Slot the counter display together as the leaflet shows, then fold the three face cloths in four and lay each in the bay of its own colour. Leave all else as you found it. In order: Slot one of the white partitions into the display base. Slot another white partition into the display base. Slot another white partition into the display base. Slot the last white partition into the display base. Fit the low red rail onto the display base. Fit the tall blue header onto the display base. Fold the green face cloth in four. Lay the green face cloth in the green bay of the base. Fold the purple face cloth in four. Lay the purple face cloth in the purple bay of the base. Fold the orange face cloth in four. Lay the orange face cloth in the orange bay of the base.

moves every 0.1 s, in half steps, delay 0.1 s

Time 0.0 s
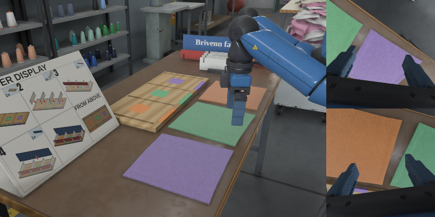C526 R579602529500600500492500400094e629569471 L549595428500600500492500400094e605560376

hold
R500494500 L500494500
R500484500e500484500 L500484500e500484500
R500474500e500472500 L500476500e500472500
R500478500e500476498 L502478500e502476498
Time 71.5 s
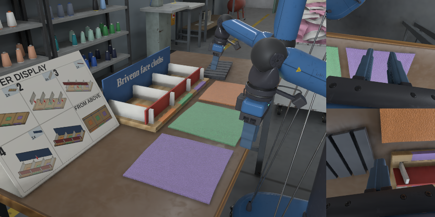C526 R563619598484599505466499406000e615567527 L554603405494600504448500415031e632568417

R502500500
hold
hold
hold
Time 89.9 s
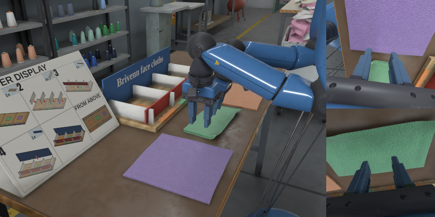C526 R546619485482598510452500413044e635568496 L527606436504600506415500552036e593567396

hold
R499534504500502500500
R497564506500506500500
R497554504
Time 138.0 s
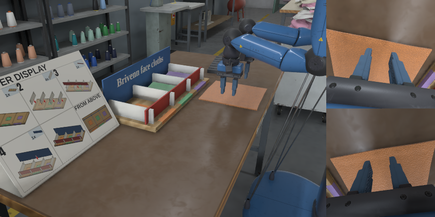C526 R593621576497600494589500455036e673567567 L568621528504600507411500545036e624567469

hold
hold
hold
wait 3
R500534498 L498534500
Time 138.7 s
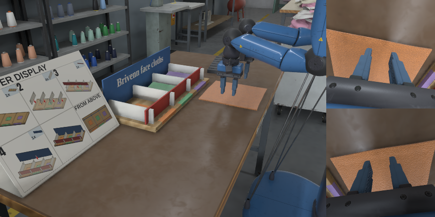C526 R593620576497600494589500455036e673567567 L568621528504600507411500545036e624567469

R501564496500502500500 L498564498500502500500
R500552498 L498552498
R500526500 L500526500
R500510500 L500510500
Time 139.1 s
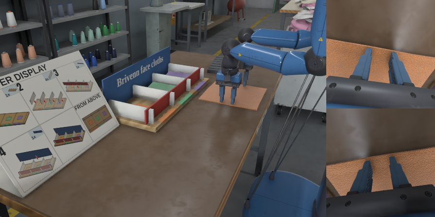C526 R592631576497600494589500454036e673567567 L568631527504600507411500546036e624567469

hold
hold
R500504500500500500490 L500506500498500500490
R500504500500500500490 L500504500500500500490
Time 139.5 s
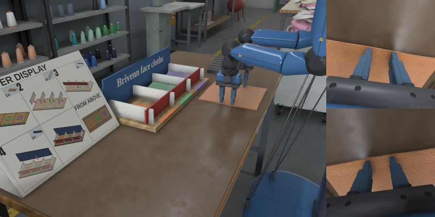C526 R592631576497600494589500454036e673567567 L568631527503600506411500546036e623567469

R502504500498500500490 L502504500500500500490
L502506500500500500490
R500504500500500498490 L500504500500500500490
R500504500500500498490 L500504500500500498490
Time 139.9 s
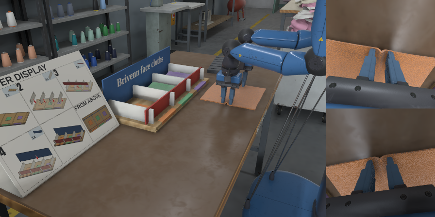C526 R593631576497600494589500454026e673567567 L568631527503600506411499546017e624567469

R500504500500500500490 L500504500500500498492
L500504500500500500493
R502504500500500500492
R502504500500500500492
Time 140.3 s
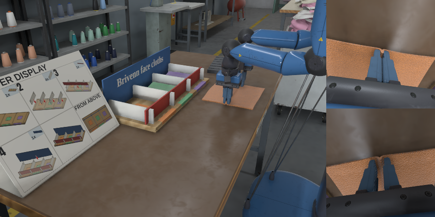C526 R592631576497600494589500454017e673567567 L568631527503600506411500546005e623567469

R500504500500500500492
R500504500500500498495
L500504498500500500490
hold
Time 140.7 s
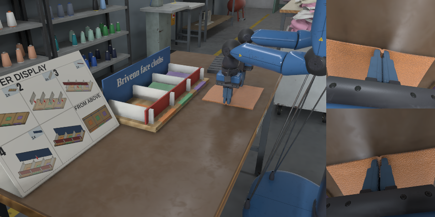C526 R593631576497600494589500454008e673567567 L568631527503600506411500546004e624567469

hold
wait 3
R500504500498500500490
hold
R500504500500500500500
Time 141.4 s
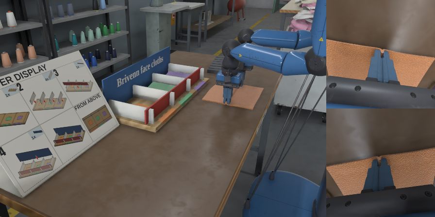C526 R593631576497600494589500454005e673567567 L568631527503600507411499546004e624567469

hold
hold
hold
R500462500 L500464500
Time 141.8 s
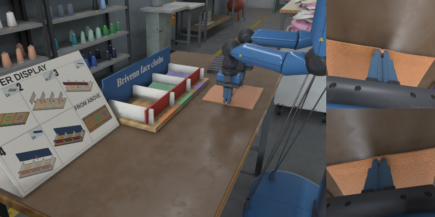C526 R593631576497600494589500454004e673567567 L568631527503600507411499546004e624567469

R496422501 L498424502
R483410508502500502500 L483410508500500502500
R467416518503500505500 L468414516501500504500
R450428527503500508500 L448426527505500509500
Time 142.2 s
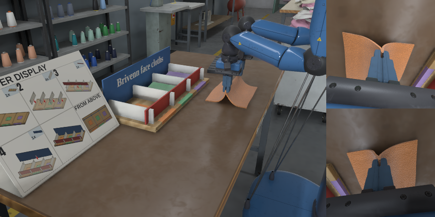C526 R589613578495600495589503454004e670568568 L564613529501600507411497546004e621568471

R433438535505500511500 L433440535507500511500
R426444538507500511500 L426444538506500513500
R433450535509500511500 L431450535506500513500
R459470521505500509500 L459470521
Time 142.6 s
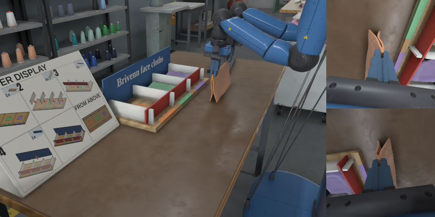C526 R574600586487599500588512454004e656567570 L549601537492599512412488546004e611567480

R487490506 L487488506
hold
hold
hold
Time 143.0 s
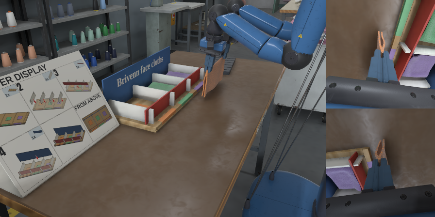C526 R572599586485599500588513454004e655566571 L547599538491599513412487546004e610566481

hold
hold
L500502502
hold
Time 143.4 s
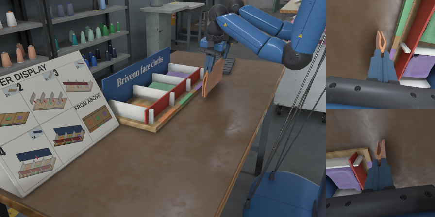C526 R572599586485599500588513454004e655566571 L547599538492599513412487546004e610566481

hold
hold
hold
hold
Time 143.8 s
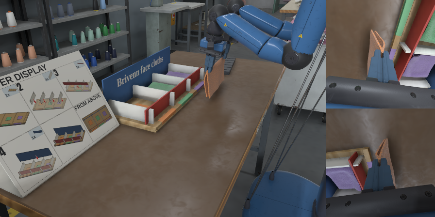C526 R572599586485599500588513454004e655566571 L547599538491599513412487546004e610566481

R519516491503500505500 L519516491501500504500
R539532479505500509500 L539532479505500509500
R548538476506498513500 L548536474506500513500
R546536476508500515500 L546536476508500515500
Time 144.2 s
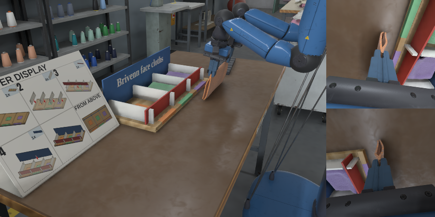C526 R578605583480598503587519455004e667567568 L554605535486598515413481545004e619568473

R543536478508500515500 L543538478508500515500
R541538479508500515500 L541540479508500515500
R539540479508500515500 L539538479508500515500
R539538479508500517500 L539538479510500516500
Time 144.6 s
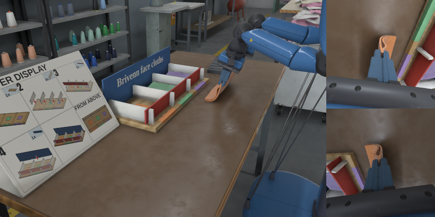C526 R588614578469595509584532456004e685566566 L563614530475595521416468544004e632566460

R541538479507500519500 L541538479510500517500
R543538480509500519500 L543538478511500520500
R541536479511498522500 L541536477511500522500
R539536479511498522500 L539536479511500522500
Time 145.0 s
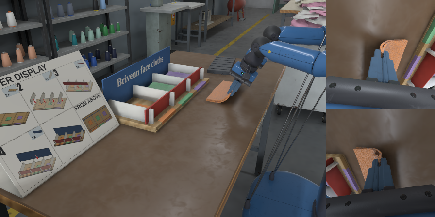C526 R597622574456588515579547460004e702561570 L572622525462588528422453541004e640561444

R539538479509500521500 L541538479511500520500
R537536479508500517520 L539536481510500517520
R524520487505500511500 L522522489505500511500
L506506497
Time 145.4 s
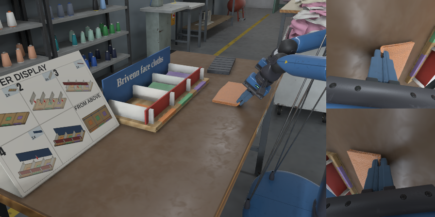C526 R605629569445581520572558463004e710557580 L580629521451581533428441538004e636557432

hold
hold
hold
hold
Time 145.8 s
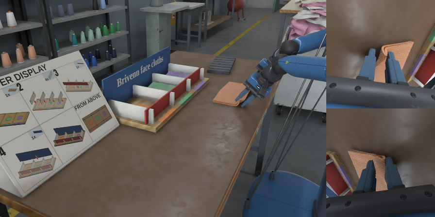C526 R604628570444581521572559463023e710557580 L579628522451580533429441537023e636556432

L503506496500500498500
hold
hold
R515484494494500485500 L514484490492498485500
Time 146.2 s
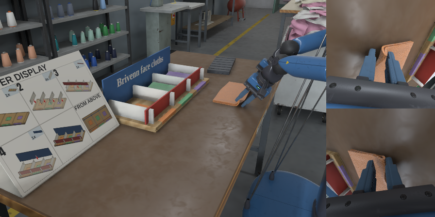C526 R604628570444580521572559463023e710557580 L579628522451580534429440537023e636556431

R526464489487500474513 L526464485486498472500
R525454497484500471500 L525456497490490470500
R522456513484500470500 L515462506496478473500
R515458536486500470500 L506470515503462478500
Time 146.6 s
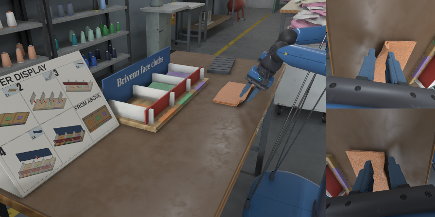C526 R610620570462592512582539458036e711558573 L584620520465591524415459534024e638558434

R510462558486500472500 L499478524509448481500
R508462570486500472500 L496484530510442483500
R510460576486500470500 L495486534510438483520
R512458576484500470500 L495490536510436483500
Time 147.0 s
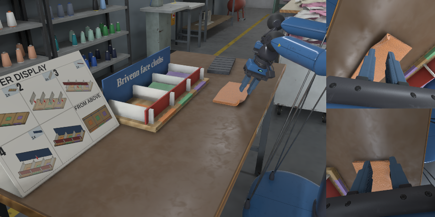C526 R612611584483598501588516455036e698563559 L583616526469593517405470491024e632562443

R512458574484500471500 L496492540512438484500
R507472551491500481500 L497498548512438484500
R503488521497500490500 L497504554510438483500
L498508560512438486500
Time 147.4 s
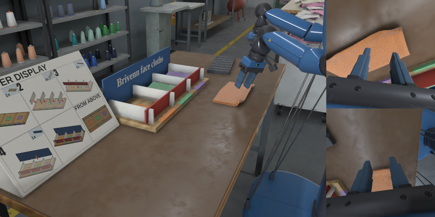C526 R613606595497600494589500454036e683566560 L582616537473596511418484445044e626566456

L497510562512438486500
L497512562512438484500
L497514562512438484500
R500500502 L498510542508458489500
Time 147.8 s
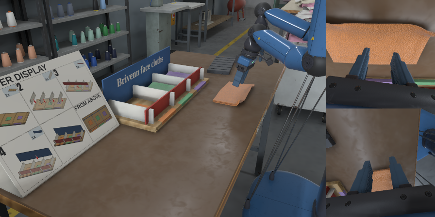C526 R614605595497600494589500454036e683566560 L582619551480598509452498412044e621568471

L500502516
hold
hold
hold
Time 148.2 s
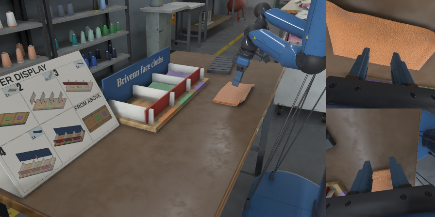C526 R614605595497600494589500454036e683566560 L582619553481598508458500409044e620568473

L500500500
L500500500
hold
hold
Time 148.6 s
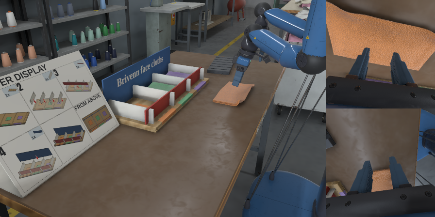C526 R614605595497600494589500454036e683566560 L582619553481598508458500409044e620568473

hold
L500532498
L498564498
L498556500
L500530502
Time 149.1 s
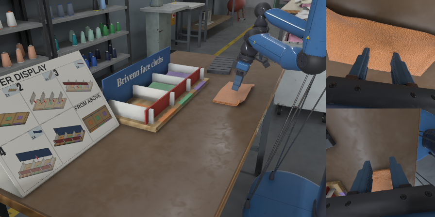C526 R614605595497600494589500454036e683566560 L582628552481598508458499409044e620568473

L500512500
hold
L500506498500502500490
L500506498500502500490
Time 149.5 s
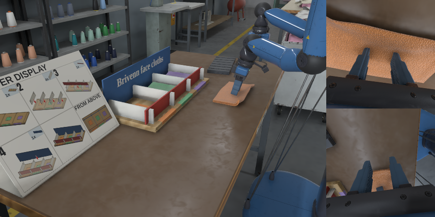C526 R614605595497600494589500454036e683566560 L582630553481598509457500410044e620567473

L500506498500500498490
L500506498500500498490
L500506498500500500490
L500506498500500500490
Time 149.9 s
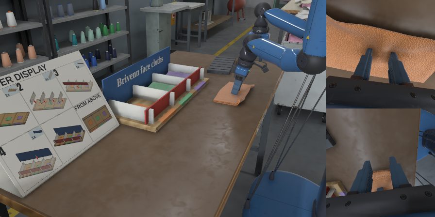C526 R614605595497600494589500454036e683566560 L582630553482598509457500410034e620568472

hold
L500506500500500500490
L500506500500500500490
L500506498500500500490
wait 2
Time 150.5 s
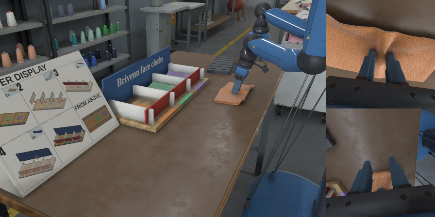C526 R614605595497600494589500454036e683566560 L582630553481598510457501410025e620568472

hold
hold
L500506500498500500492
L500506498498500500492
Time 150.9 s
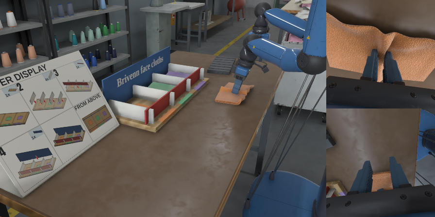C526 R614605595497600494589500454036e683566560 L582630553481598509457500410011e620568473

L500506498500500500495
L500506498500500500495
L498506498500500500495
hold
hold
